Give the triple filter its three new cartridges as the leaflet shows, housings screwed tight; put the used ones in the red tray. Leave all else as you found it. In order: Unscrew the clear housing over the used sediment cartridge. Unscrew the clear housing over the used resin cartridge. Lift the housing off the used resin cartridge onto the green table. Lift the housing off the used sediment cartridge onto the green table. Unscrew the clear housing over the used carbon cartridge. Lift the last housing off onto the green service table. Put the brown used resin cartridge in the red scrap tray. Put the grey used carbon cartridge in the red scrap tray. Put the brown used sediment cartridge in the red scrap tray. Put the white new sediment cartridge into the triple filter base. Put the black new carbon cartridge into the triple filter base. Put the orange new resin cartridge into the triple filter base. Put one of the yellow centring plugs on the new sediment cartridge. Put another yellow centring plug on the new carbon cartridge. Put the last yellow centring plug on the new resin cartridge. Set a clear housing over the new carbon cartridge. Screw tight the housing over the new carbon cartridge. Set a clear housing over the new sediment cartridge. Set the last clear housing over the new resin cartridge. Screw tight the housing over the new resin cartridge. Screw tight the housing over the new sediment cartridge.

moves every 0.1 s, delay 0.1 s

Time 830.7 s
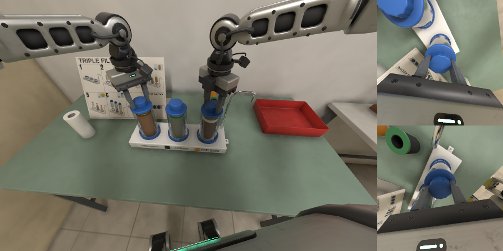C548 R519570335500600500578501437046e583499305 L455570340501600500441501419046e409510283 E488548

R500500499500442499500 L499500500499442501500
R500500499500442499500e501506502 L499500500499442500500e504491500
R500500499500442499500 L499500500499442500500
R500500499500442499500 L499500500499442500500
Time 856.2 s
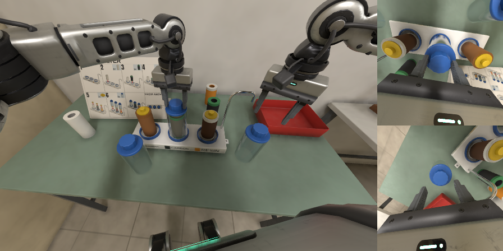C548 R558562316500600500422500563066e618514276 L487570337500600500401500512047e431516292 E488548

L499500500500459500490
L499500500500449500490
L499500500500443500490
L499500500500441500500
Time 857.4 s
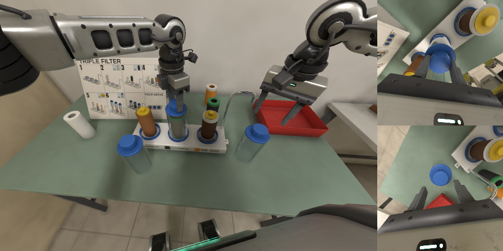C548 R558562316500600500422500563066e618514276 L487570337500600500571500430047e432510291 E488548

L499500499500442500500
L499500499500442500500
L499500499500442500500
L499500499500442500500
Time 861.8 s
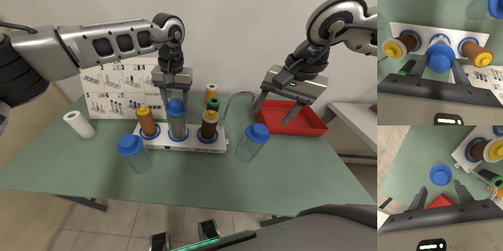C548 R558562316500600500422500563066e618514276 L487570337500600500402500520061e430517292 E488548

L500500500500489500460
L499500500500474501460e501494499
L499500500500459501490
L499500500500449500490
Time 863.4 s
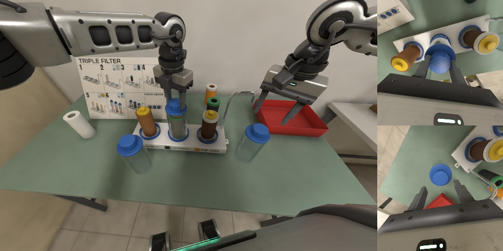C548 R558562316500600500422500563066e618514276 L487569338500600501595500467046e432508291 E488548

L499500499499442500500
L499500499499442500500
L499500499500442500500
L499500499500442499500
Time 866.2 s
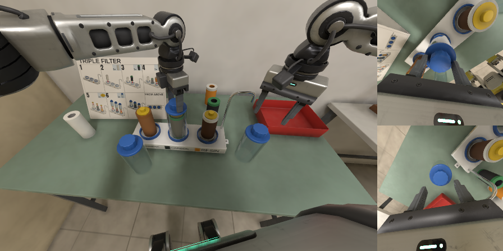C548 R558562316500600500422500563066e618514276 L487569337500600500529500404060e431512291 E488548

L500500501500558500500
L500500500499558500500
L500500500500558500500
L501500500500558500500e499500499
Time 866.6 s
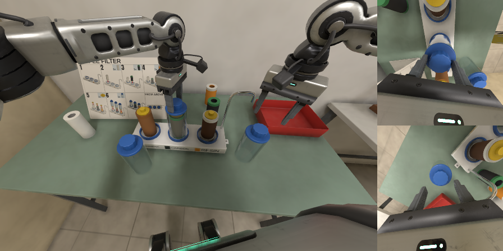C548 R558562316500600500422500563066e618514276 L487569337500600500444500417060e431514292 E488548

L500500499500558500500
L500500500500557500500
L500500500500553500500
L500500500500547500500
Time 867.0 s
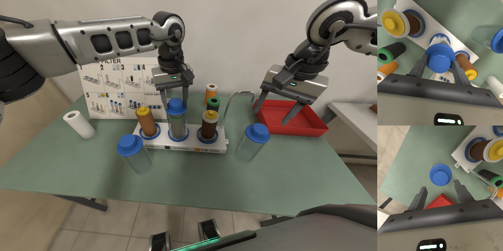C548 R558562316500600500422500563066e618514276 L487569337500600500401500487060e431515292 E488548

L500500500500532500500
L500500500500517500500
L500500500500507500500
hold
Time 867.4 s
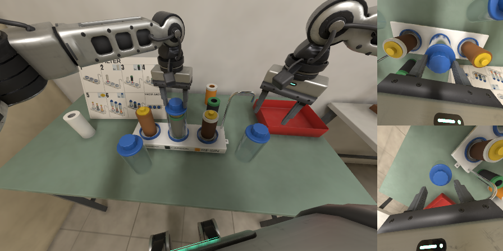C548 R558562316500600500422500563066e618514276 L487569337500600500402500520060e430516292 E488548

hold
L500500500500495500460
L500500500500488500460
L500500500500474500460
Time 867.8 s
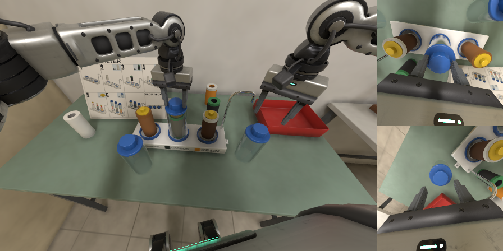C548 R558562316500600500422500563066e618514276 L487569337501600500401501512047e430516292 E488548

L499500501500459501490
L499500501500449501490
L499500500500444500490
L499500500500442500500
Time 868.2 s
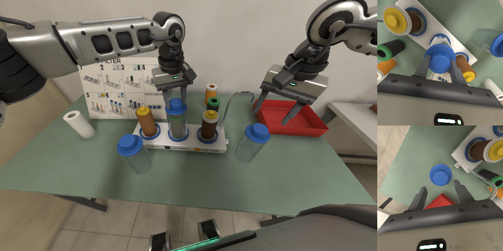C548 R558562316500600500422500563066e618514276 L487569337500600501418501443047e431515292 E488548

L498500500499442500500
L498500500499442500500e501493499
L498500500500442501500
L498500500500442501500
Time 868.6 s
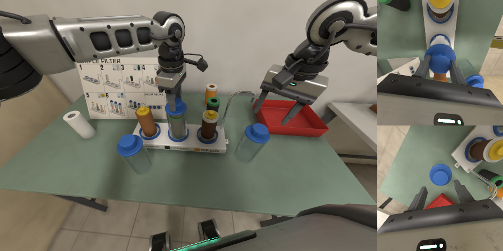C548 R558562316500600500422500563066e618514276 L487569337501600500492501400047e431512291 E488548

L498500500499442501500
L498500499499442500500
L498500499499442500500
L498500499499442500500
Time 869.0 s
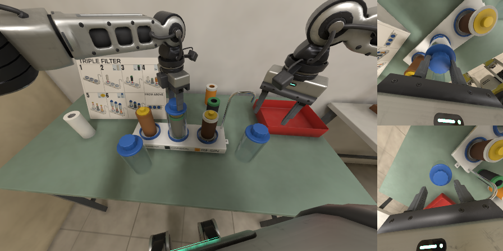C548 R558562316500600500422500563066e618514276 L487569338500600501572500430047e431510291 E488548

L498500499499442500500
L499500498499442500500
L499500498499442500500e502492498
L499500498499442500500
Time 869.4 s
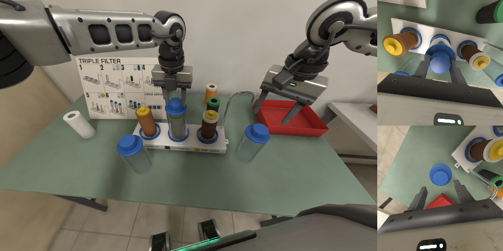C548 R558562316500600500422500563066e618514276 L487569338500600501599500511047e433508290 E488548

L499500498499442499500
L500500498499442499500
L500500498500443499500
L500500499500446499500
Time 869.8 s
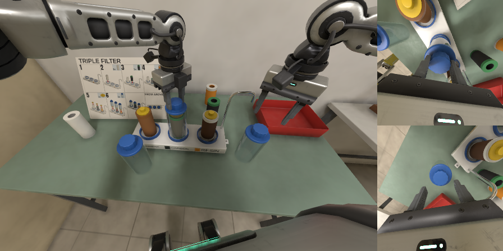C548 R558562316500600500422500563066e618514276 L487569337500600500555500583047e434505290 E488548

L500500499500453499500e503490497
L500500499500468500500
L500500499500483500500
L500500499500493500500
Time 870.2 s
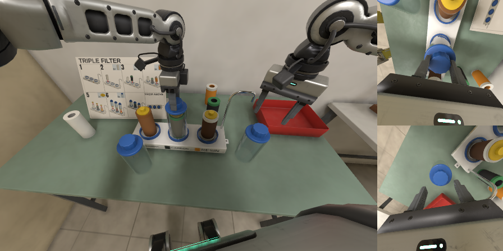C548 R558562316500600500422500563066e618514276 L487568337500600500507500600047e435501289 E488548

hold
hold
L500500499500505500514
L500500499500512500500
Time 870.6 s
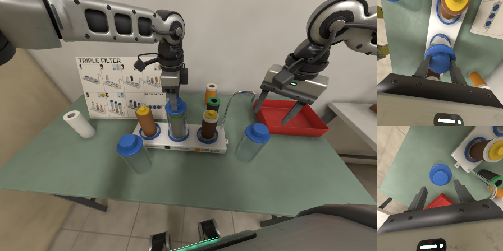C548 R558562316500600500422500563066e618514276 L487568337500600499508501600061e435501289 E488548

L500500500500526500500
L500500501500541500500
L500500501500551500500
L500500500500555500500
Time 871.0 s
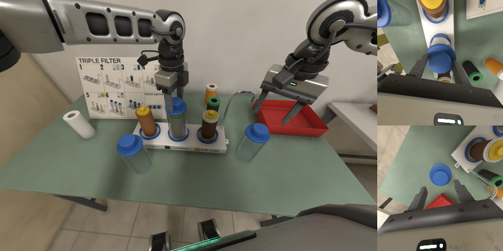C548 R558562316500600500422500563066e618514276 L487568337500600499560501580061e434504290 E488548

L500500500500557500500
L500500500500558500500
L500500500500558500500
L500500500500558499500
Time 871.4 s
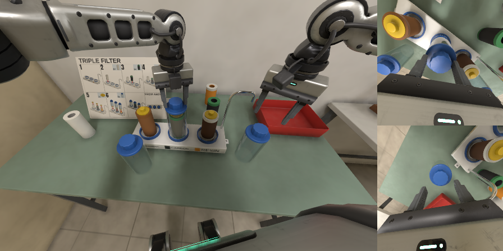C548 R558562316500600500422500563066e618514276 L487568337499600500600501505061e433507291 E488548

L500500500500558499500
L500500500500558500500
L500500500500558500500
L500500500500558500500
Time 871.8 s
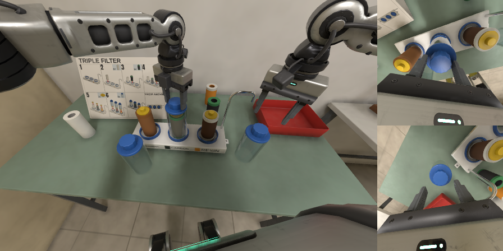C548 R558562316500600500422500563066e618514276 L487568337500600500567500426061e432510291 E488548

L500501500500558500500
L500500500500558500500
L500500500500558500500e499501500
L500500500500558500500
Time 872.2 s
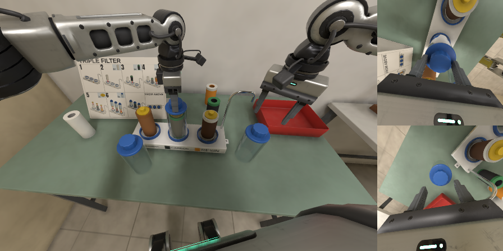C548 R558562316500600500422500563066e618514276 L487568337500600500485500401061e431512291 E488548

L501500500500558500500
L500500500500558500500
L500500500500558500500
L500500500500557500500
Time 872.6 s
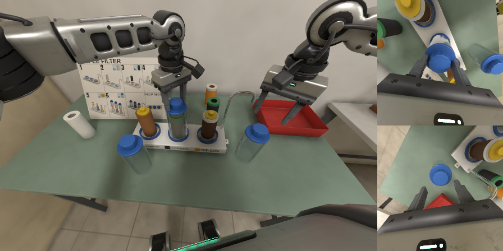C548 R558562316500600500422500563066e618514276 L487568337500600500414500449061e431514292 E488548

L500500500500553500500
L500500500500547500500
L500500500500532500500
L500500500500517500500
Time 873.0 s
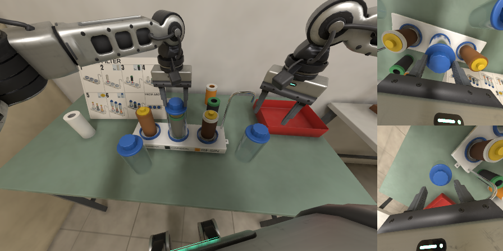C548 R558562316500600500422500563066e618514276 L487569337500600500401500513061e431516292 E488548

L500500500500507500500
hold
hold
L500500500500495500460
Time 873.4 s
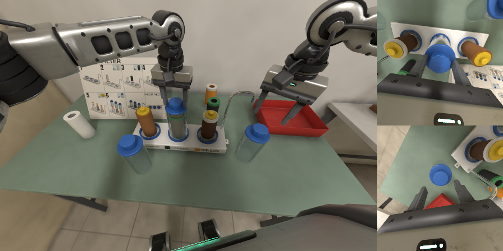C548 R558562316500600500422500563066e618514276 L487569337500600500402500520061e430516292 E488548

L500500500500489500460
L500500500500475500460
L499500500500460501490
L499500500500450501490
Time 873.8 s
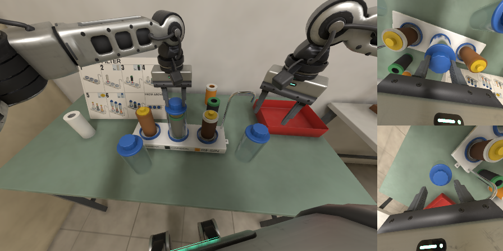C548 R558562316500600500422500563066e618514276 L487569337501600500401501483047e430516292 E488548

L499500500500445500490
L499500500499442500500e501494499
L499500500499442500500
L499500500500443500500
